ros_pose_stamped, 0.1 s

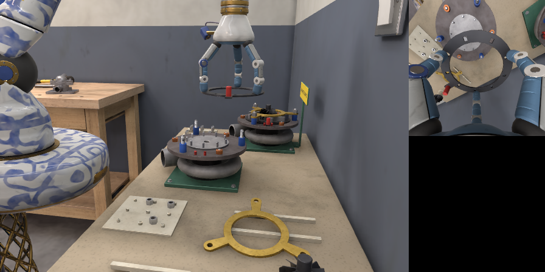R 515 139 229, 1 0 -100, 91 41 1, 118, tips 0 -67 147, 58 33 147, -59 33 147. Base. Camera 580 -574 317, -17 94 -28, 98 18 1
pose: {position: {x: 0.5154, y: 0.1393, z: 0.2290}, orientation: {x: 0.543, y: 0.840, z: 0.003, w: 0.002}}
gripper: {position: 0.1184}
thumb: {thumb_x: 0.0000, thumb_y: -0.0666, thumb_z: 0.1470}
index: {index_x: 0.0585, index_y: 0.0329, index_z: 0.1467}
middle: {middle_x: -0.0593, middle_y: 0.0331, middle_z: 0.1466}
base: {forward: 0.0000, left: 0.0000, turn_left: 0.000}

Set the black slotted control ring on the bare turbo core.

pose: {position: {x: 0.4733, y: 0.1406, z: 0.2008}, orientation: {x: 0.543, y: 0.840, z: -0.002, w: -0.002}}
gripper: {position: 0.1039}
thumb: {thumb_x: 0.0000, thumb_y: -0.0402, thumb_z: 0.1466}
index: {index_x: 0.0247, index_y: 0.0137, index_z: 0.1448}
middle: {middle_x: -0.0254, middle_y: 0.0141, middle_z: 0.1452}
base: {forward: 0.0001, left: -0.0001, turn_left: 0.000}
